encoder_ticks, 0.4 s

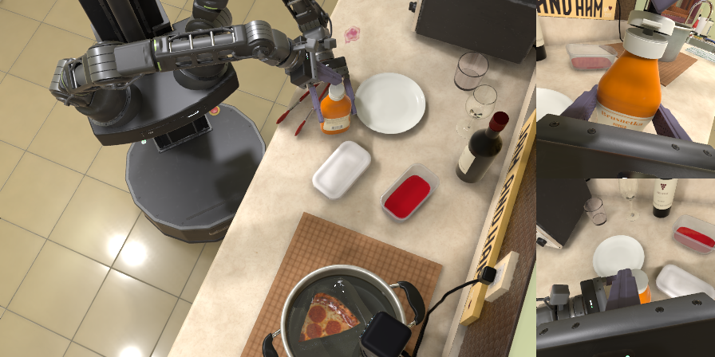R joints -46 51 28 66 -34 45 7, 400 414 229, 24 62 -74, 93 -36 0, 0. L joints 49 -4 -13 141 -89 -57 26, 427 408 97, 92 -18 -34, -19 -98 0, 79. Torso joints 547. Camera 1089 29 1491, -38 9 -92, 42 91 -8
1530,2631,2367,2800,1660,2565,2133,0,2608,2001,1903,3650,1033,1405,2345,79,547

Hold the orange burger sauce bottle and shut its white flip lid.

1530,2635,2358,2826,1654,2536,2145,0,2609,2003,1902,3650,1033,1406,2343,71,547
